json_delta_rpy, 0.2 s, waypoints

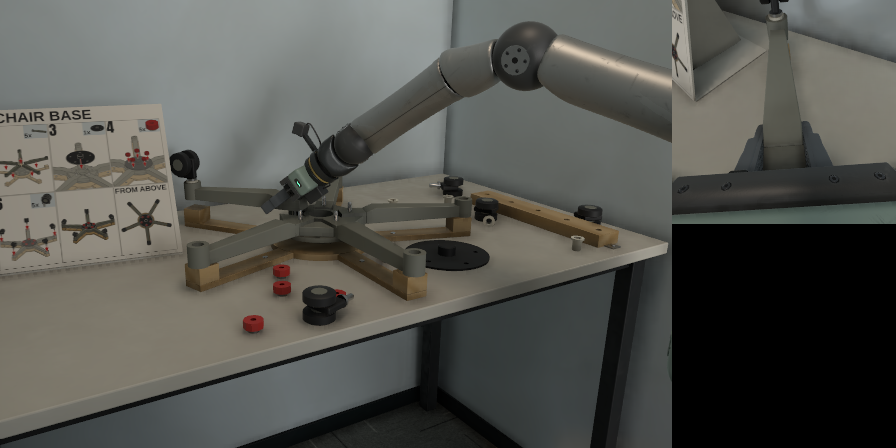R 895 -2 69, 77 15 -62, 20 -98 1, 36. Camera 75 974 427, 54 -79 -30, -82 -57 1

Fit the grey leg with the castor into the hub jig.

{"arm": {"position": {"x": 0.8, "y": -0.3, "z": 2.8}, "rotation": {"roll": 0.2, "pitch": -1.1, "yaw": 0.0}, "grip": 0.24}}
